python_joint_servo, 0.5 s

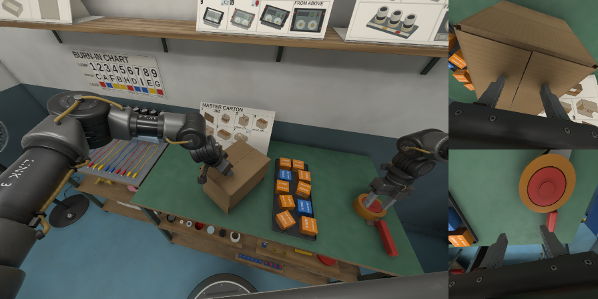R joints 92 67 -130 69 -68 21 -78, 363 -633 132, -25 12 -96, -19 -98 -8, 60. L joints 90 6 -107 96 -53 -18 128, 536 -44 208, 29 -32 -90, 74 67 0, 64. Torso joints 861. Base. Head -5 47. Camera 129 -7 757, 68 -6 -73, -9 -100 0
right.servo_j([1.604, 1.170, -2.268, 1.212, -1.193, 0.375, -1.353])
right.gripper.move(0.060)
left.servo_j([1.577, 0.106, -1.876, 1.681, -0.924, -0.316, 2.241])
left.gripper.move(0.064)
torso.move(0.861)
base.move(0.000, 0.000, 0.000)
head.move(-0.087, 0.813)

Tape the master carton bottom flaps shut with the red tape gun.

right.servo_j([1.281, 1.031, -2.240, 0.699, -1.215, 0.600, -1.515])
left.servo_j([1.565, 0.104, -1.882, 1.669, -0.915, -0.315, 2.229])
torso.move(0.863)
head.move(-0.089, 0.814)
